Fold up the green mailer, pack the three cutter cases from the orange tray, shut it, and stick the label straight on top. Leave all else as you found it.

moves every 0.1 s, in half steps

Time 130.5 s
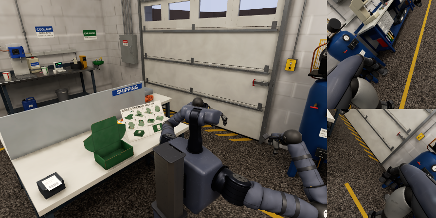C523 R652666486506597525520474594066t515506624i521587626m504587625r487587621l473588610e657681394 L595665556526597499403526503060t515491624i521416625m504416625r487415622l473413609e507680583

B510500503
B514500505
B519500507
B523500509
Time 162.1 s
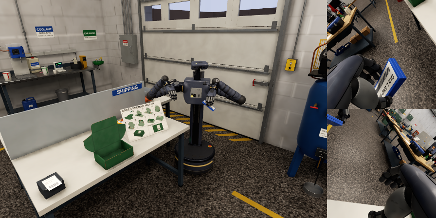C523 R522666698511597476543474413066t515506624i521587626m504587625r487587621l473588610e461681767 L603674680496600492548509587046t515482624i520419625m503423625r487430621l473425609e684673702

hold
hold
R494462524492488495500 Lr500504499
R491422550482478493500
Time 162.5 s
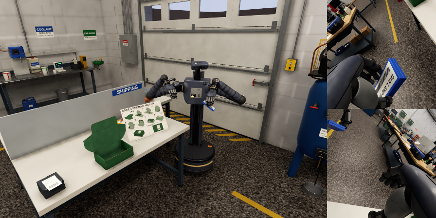C523 R521660701515595473547470417066t515506624i521587626m504587625r487587621l473588610e461680768 L603674679495600493548509587046t515482624i520419625m503423625r487430621l473425609e684673702

R490406559481474491500
R490408557481472491500 Lr500497501
R489410553481472491500
R487414553481474491500
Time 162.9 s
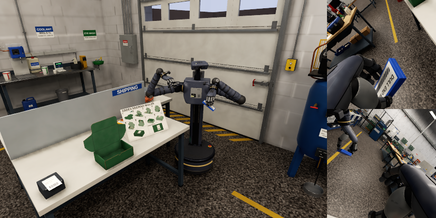C523 R519640714527589463560454434066t515506624i521587626m504587625r487587621l473588610e459676772 L603674679495600492548509587046t515482624i520419625m503423625r487429622l473425609e684673702

R473428552478478493500
R455450551474484496500 Lr500502499
R429478548470492502500
R409500542468498506500e492552556
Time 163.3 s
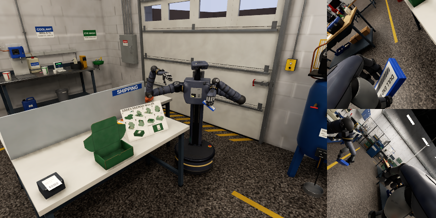C523 R510631723533581450565443450066t515506624i521587626m504587625r487587621l473588610e457678779 L603674679495600492548509587046t515482624i520419625m503423625r487430621l473425609e684673702

R401510540466500506500e503566540
R401516538468502506500
R406526528478508505500
R413540516490516503500
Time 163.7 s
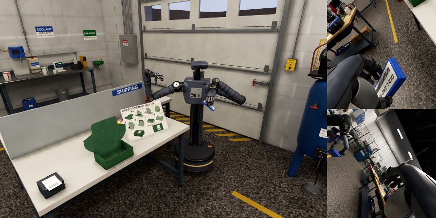C523 R486634730527567431565434462066t515506624i521587626m504587625r487587621l473588610e459692785 L603674679495600492548509587046t515482624i520419625m503423625r487431621l473425609e684673702

R420556503506522500500
R424566493518528499500
R425572487522532497500
R427572487522532497500
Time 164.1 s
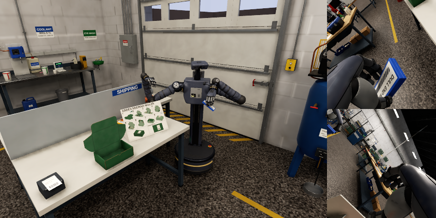C523 R469649729514574435554439442066t515506624i521587626m504587625r487587621l473588610e461701790 L603674679495600492548509587046t515482624i520419625m503423625r487431621l473425609e684673702

R427572489520532497500
R427572489520532495500
R427570487520530495500
R427570487520530497500
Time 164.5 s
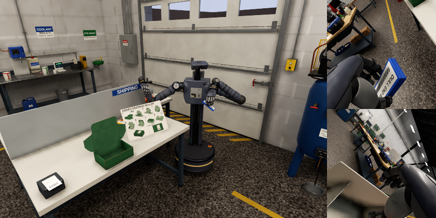C523 R452665727503583445536448423066t515506624i521587626m504587625r487587621l473588610e464707795 L603674679495600492548509587046t515482624i520419625m503423625r487431621l473425609e684673702

R425570489520532497500
R425570489520532497500
R427570487520530497500
R427570487520530497500
